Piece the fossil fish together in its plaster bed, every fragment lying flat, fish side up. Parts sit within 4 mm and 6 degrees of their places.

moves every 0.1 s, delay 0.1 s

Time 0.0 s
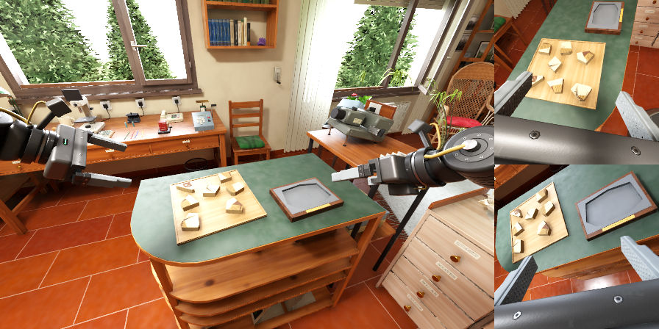C532 R565569343463565566593528525110e647534278 L429560346561560552543530415110e352548268 E493532

hold
R500498500 L500498500
R500493500e500494500 L500493500e500494500
R500487500e500486500 L500487500e500487500
R500480499e500479500 L500480499e500480500
R500475499e500476500 L500476499e500476500
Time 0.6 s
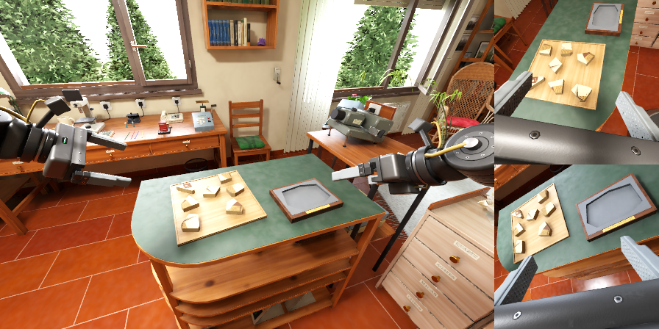C532 R565569343463565566593528525110e647533277 L429560346561559552543530415110e352546268 E493532

R500471499e499474500 L500471499e501473501
R500472500e499475500 L500471500e501474501
R500476500e500477500 L500476500e500477501
R500478500e500478500 L500478500e500478500
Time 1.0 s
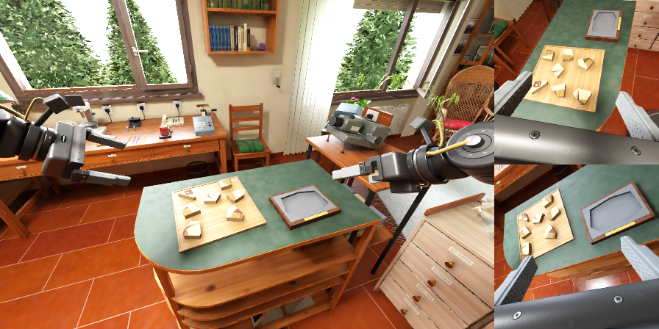C532 R565567343463565566593528525110e647532278 L429558346561560552543530415110e352546268 E493532

R500479500e500478500 L500479500e500478500
R500477500e500477500 L500477500e500477500
R500477500e500477500 L500477500e500477500
R500477500e500478500 L500477500e500477500
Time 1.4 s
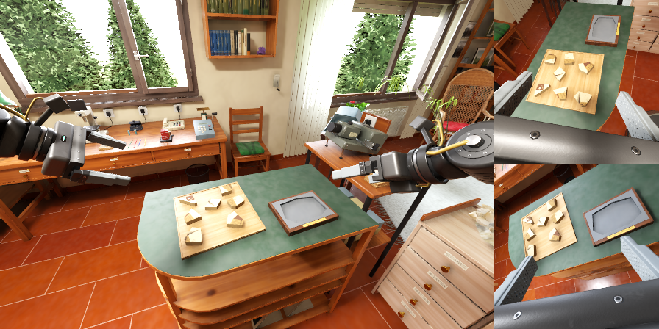C532 R565568343463565566593528525110e647533278 L429559346561560552543530415110e352547268 E493532

R500479500e500479500 L500479500e500479500
R500480500e500479500 L500479500e500479500
R500479500e500479500 L500479500e500479500
R500479500e500479500 L500479500e500479500
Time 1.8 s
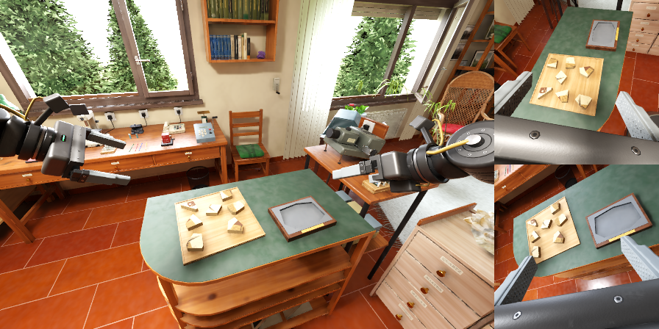C532 R565568343463565566593528525110e647532278 L429559346561560552543530415110e352545268 E493532

R500481500e500480500 L500481500e499480499
R500485500e501482500 L500485500e499483498
R500491500e501489500 L500492500e499489499
hold
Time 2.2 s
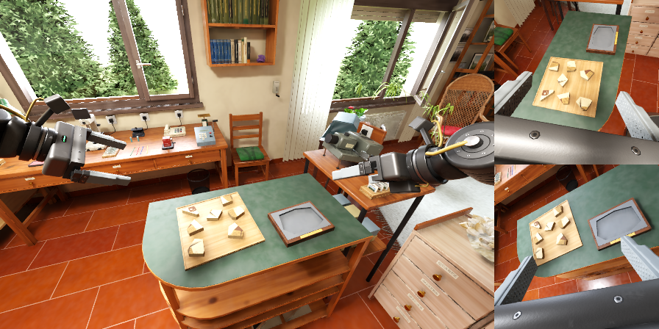C532 R565569343463565566593528525110e647533278 L429560346561559552543530415110e352547268 E493532

hold
R500500500
hold
L500499499
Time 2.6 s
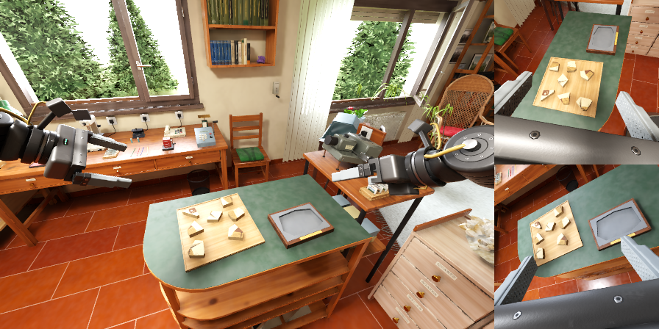C532 R565569343463565566593528525110e647534277 L429560346561560552543530415110e352547268 E493532

B500500501
B502500507
B506500518
R498500501 B510500532
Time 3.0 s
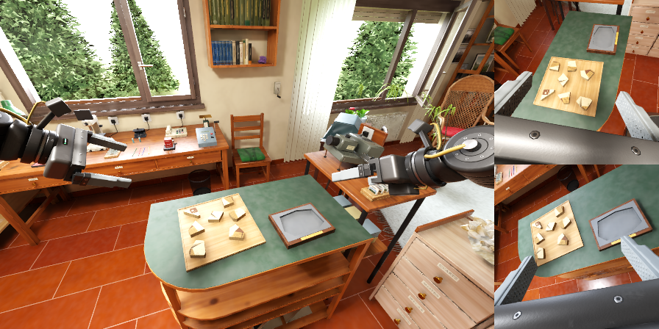C532 R565569343463565566593528525110e647534278 L429560346561560552543530415110e351547269 E493532

L497501502 B513501544
B516501554
B519501563
R498499500 L499500499 B521501570
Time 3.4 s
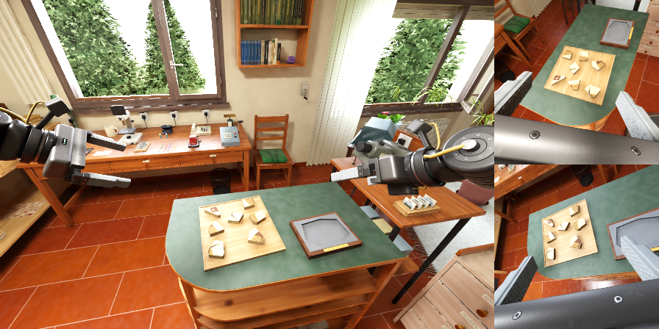C532 R565569343463565566593528525110e647534278 L429560346561560552543530415110e352547268 E493532

L499500499 B522502576
B523502578
B523502579
B523502577
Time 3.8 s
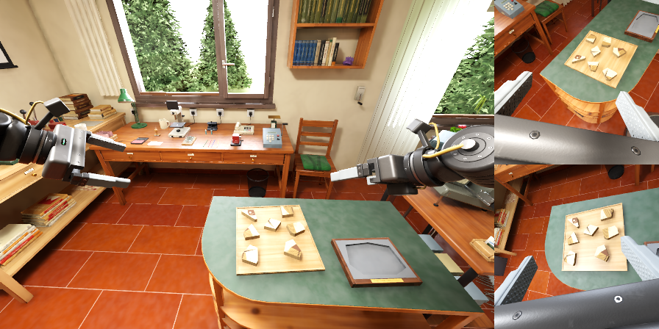C532 R565569343463565566593528525110e647534278 L429560346561560552543530415110e352547267 E493532

L500499499 B522502574
B521502567
B518501560
B515501551
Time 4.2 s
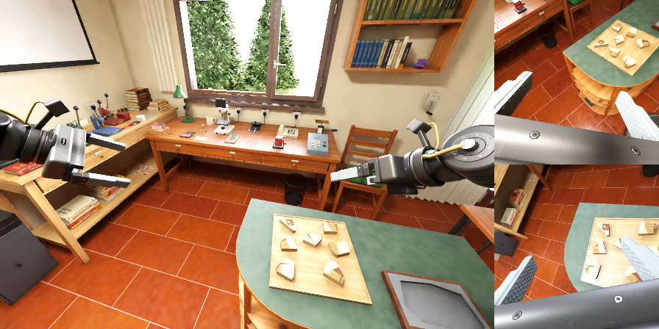C532 R565569343463566566593528525110e649533274 L429560346561559552543530415110e353547270 E493532

B512501541
R502499498 L502499499 B509501529
B505500516
L503499500
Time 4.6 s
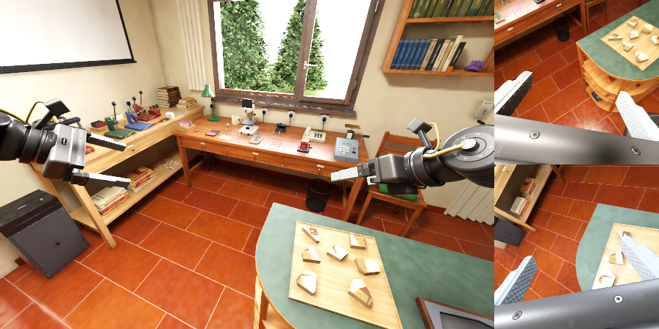C532 R565569343463566566593528525110e648534277 L429560346561559552543530415110e353547268 E493532

R503500498
hold
L500500499
hold
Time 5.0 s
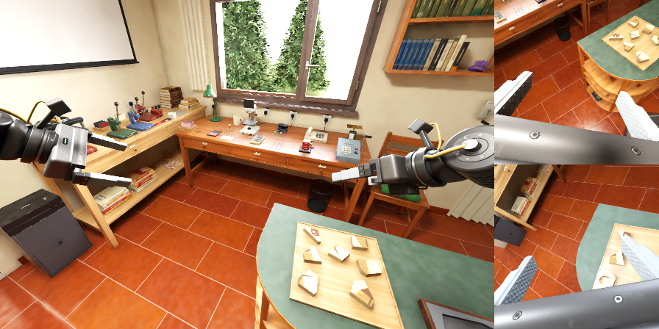C532 R565569343463565566593528525110e647534278 L429560346561560552543530415110e352547268 E493532

hold
hold
hold
hold
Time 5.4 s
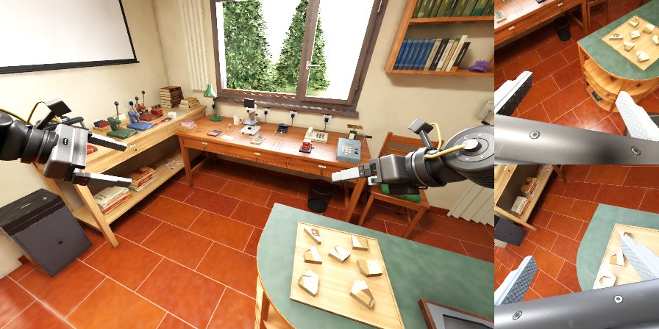C532 R565569343463565566593528525110e647534277 L429560346561560552543530415110e352547268 E493532

E493502
E472511
E440523
E406536
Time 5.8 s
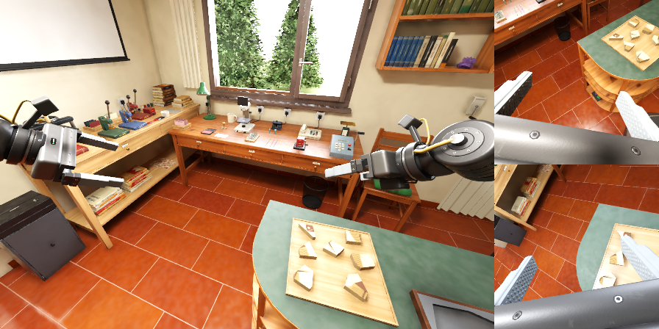C533 R558569346459565564591528530110e644533286 L423560342558560555548530418110e350547260 E490533

E382544
E374547
E383544
E408535
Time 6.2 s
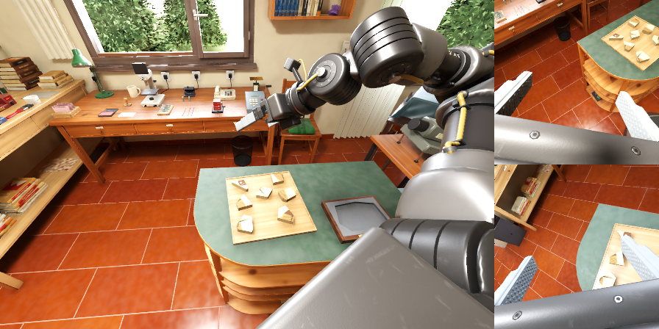C545 R489564361432565534563528573110e593529353 L374555288522560577583530454110e354542180 E459545

E444522
hold
hold
hold
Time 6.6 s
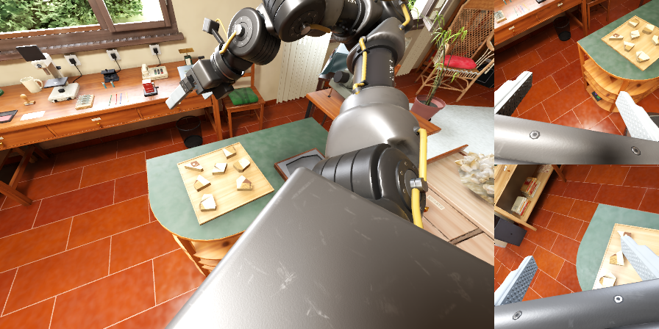C549 R463562357427565520548528583110e568527369 L365553264506560580591530471110e366541154 E448549

hold
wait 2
R501503502499501499483
R501509505498503498500
R503522513495506496500
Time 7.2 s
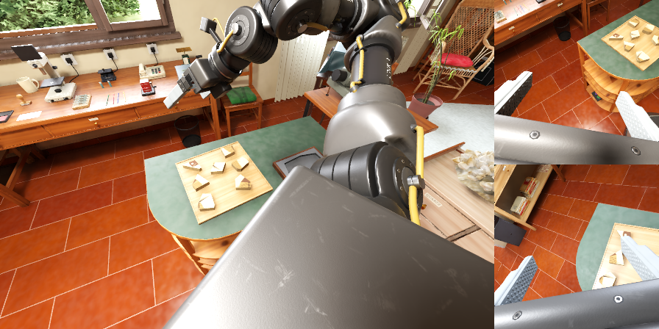C549 R463563358428566520549528583106e567527370 L365553263506559580591530471110e366541153 E448549

R504535521492510493500
R506549529489515490500
R508558534488519489500
R509562536489521489500e484510506
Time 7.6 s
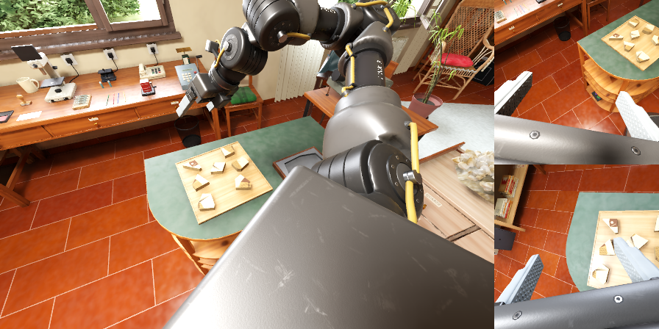C549 R465582369441578522567532567093e563533372 L365553263506560580591530471110e366541153 E448549

R509561536490522488500e480509507
R509559536492522489500e476510507
R509559535493522489500
R509559536494523489500
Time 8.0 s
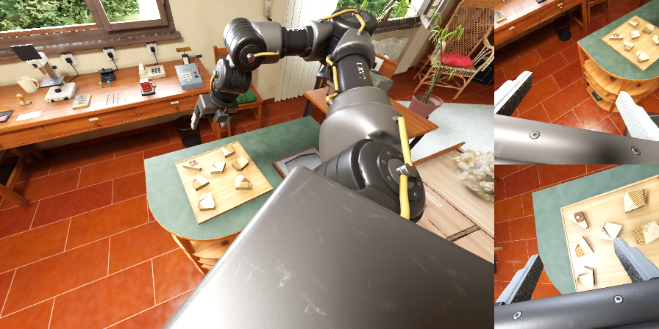C549 R469606383462588527588526539093e555537375 L365553263506559580591530471110e366540153 E448549

R509559536495523489500
R509559536497523490500
R509559536498524490500
R508558536500524490500e456521502
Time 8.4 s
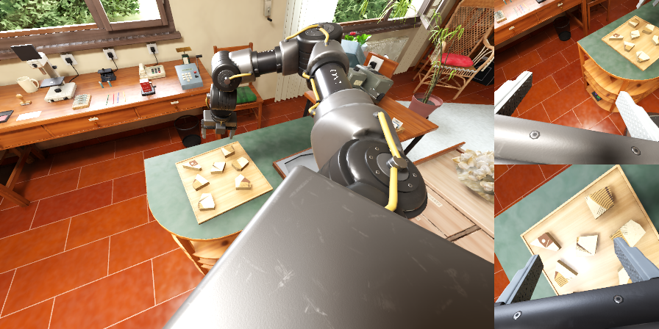C549 R473631398485594529599514507093e541545378 L365553263506560580591530471110e366540153 E448549

R508557535501524490500e453524499
R507551532502522492500e456526497 Le500500501
R507542526503518493500
R504527517503512496500
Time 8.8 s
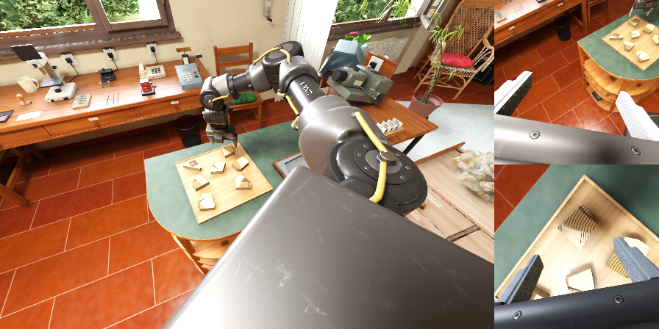C549 R476650410504595532598503479093e527552377 L365553263506560580591530471110e366541153 E448549

R502514509502507498500
R500504504
hold
hold
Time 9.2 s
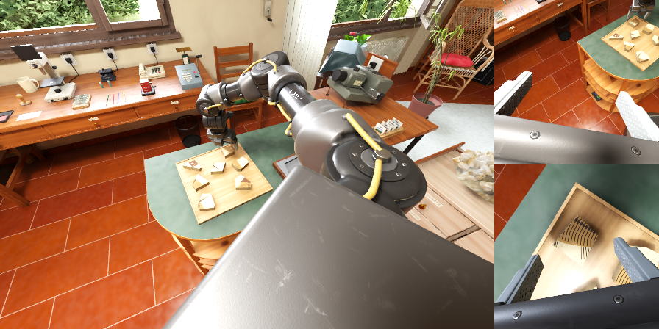C549 R477656413510594533596500471093e519558376 L365553263506560580591530471110e366541153 E448549

hold
hold
hold
R500504501
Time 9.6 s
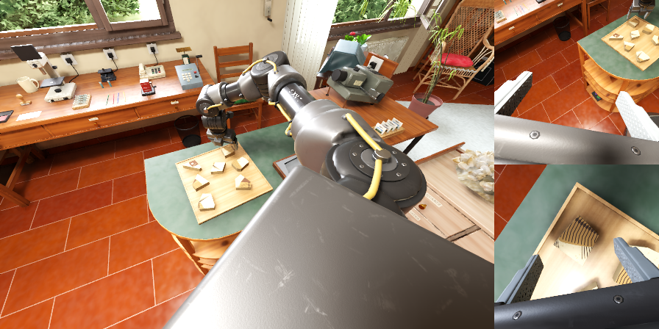C549 R477656413510594533596500471093e520558376 L365553263506560580591530471110e366541153 E448549

R501509503
R501515505
R501518507
R501518506
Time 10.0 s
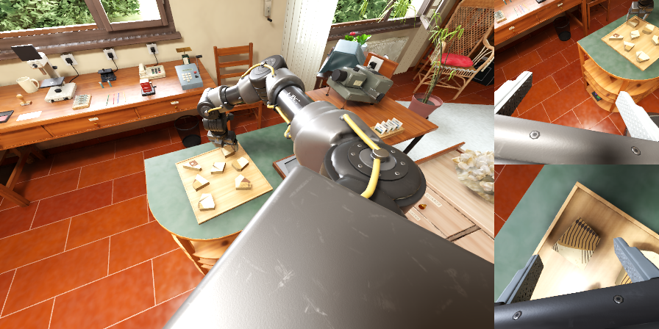C549 R477660415510594533596500471093e518560376 L365553263506560580591530471110e366541153 E448549

R502516505
R501511504
R501508503
hold
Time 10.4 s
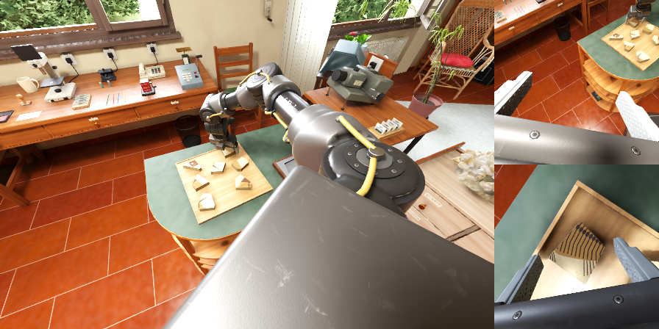C549 R478666417510594533596500471093e517565375 L365553263506560580591530471110e366541153 E448549

hold
hold
R500500500500500500460
R500500500500500500460
R500500500500500500460
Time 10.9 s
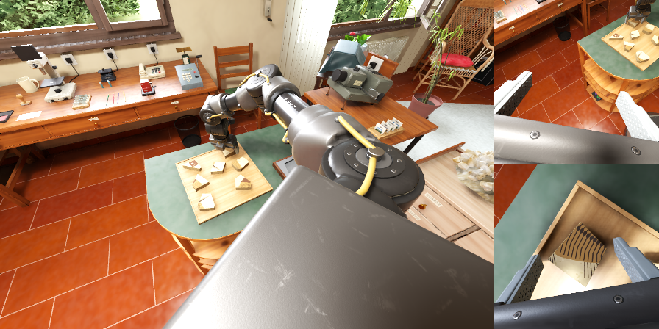C549 R478667417510594533596500471092e516565375 L365553263506560580591530471110e366541153 E448549

R500500500500500500460
R500500500500500500460
R500500500500500500490
R500499500500500500490
R500496500500500500490
R500492500
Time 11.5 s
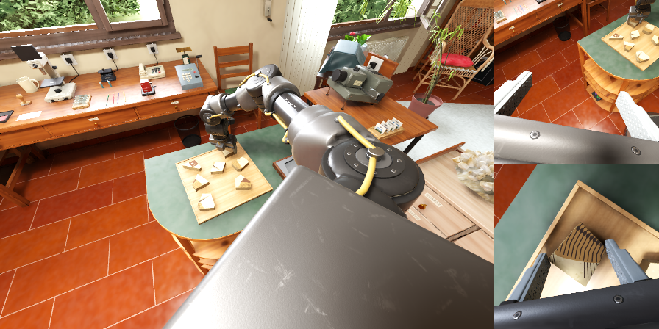C549 R478667417510594533596500471073e516565375 L365553263506560580591530471110e366541153 E448549

R500484500
R501477499500499500500
R506474497499497500500
R514474495499494499500
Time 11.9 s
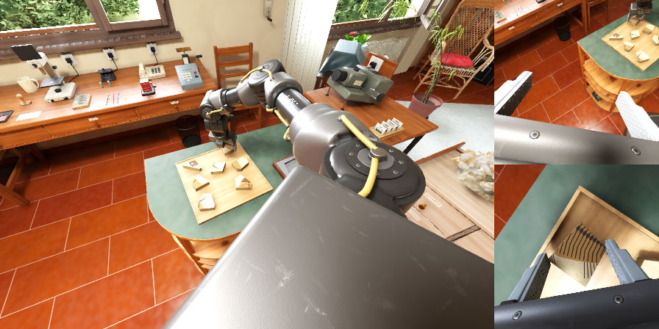C549 R478661417510594533596500472073e518562375 L365553263506560580591530471110e366541153 E448549

R529481490497487499500
R543488485495480499500e559481506
R555495481495476500500
R559498479495473500500
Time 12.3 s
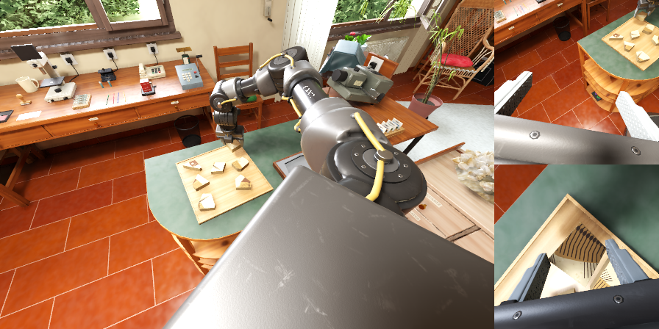C549 R491652412504595530600498493073e542553378 L365553263506560580591530471110e366540153 E448549

R560500479496472500500
R558500479496472500500
R558500478497472501500
R557499479498473502500
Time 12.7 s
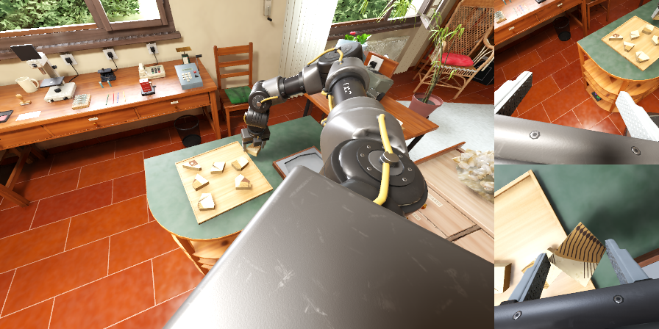C549 R512652405494597525596499527073e565552373 L365553263506560580591530471110e366540153 E448549

R559500479499473502500
R559500479500472502500
R558501479501472502500
R558502479501472503500
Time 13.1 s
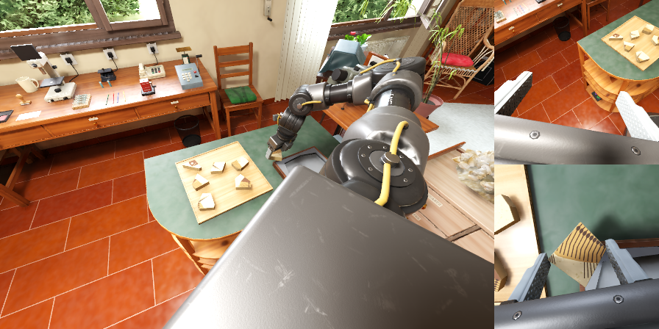C549 R535652396483597519579501561073e595555358 L365553263506559580591530471110e366540153 E448549

R559505479502472504500e546504450
R558507480503472504500e538504453
R552507481504475504500e529501460
R543505485503480503500e519498471
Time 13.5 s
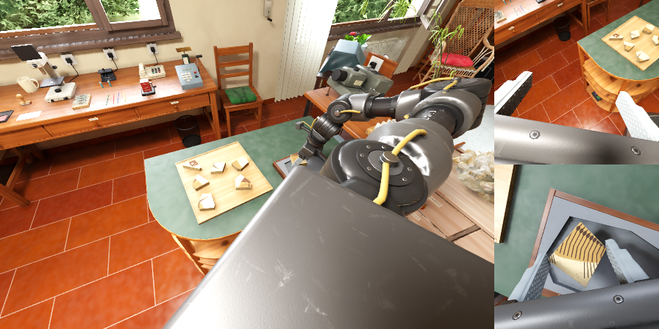C549 R562655387471595513545502589073e616557335 L365553263506560580591530471110e366541153 E448549

R528503490502487501500e510496484
R515502495501493501500
R505501498501497500500
hold
